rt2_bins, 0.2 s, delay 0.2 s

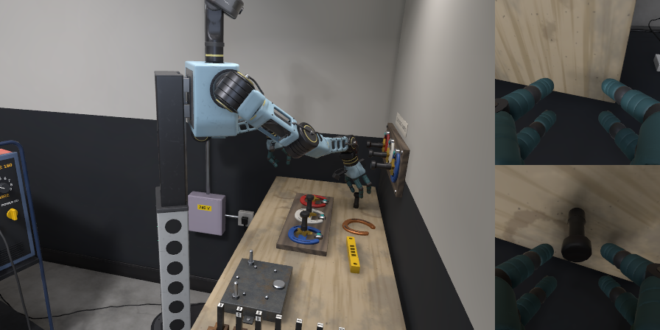R 646 -47 75, 43 1 -90, -3 100 0, 43, tips 19 -30 131, 19 30 131, -19 30 131, -19 -30 131. L 423 280 110, 39 5 -92, -81 50 -32, 44, tips 19 30 131, 19 -30 131, -19 -30 131, -19 30 131. Base. Camera -154 -1258 609, 24 92 -30, 97 -25 3

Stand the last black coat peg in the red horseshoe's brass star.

0 128 128 128 128 128 128 161 128 131 128 128 126 128 128 125 128 128 130 128 128 128 128 128 128 128 156 128 128 128 128 128 128 128 128 128 128 128 128 128 128 128
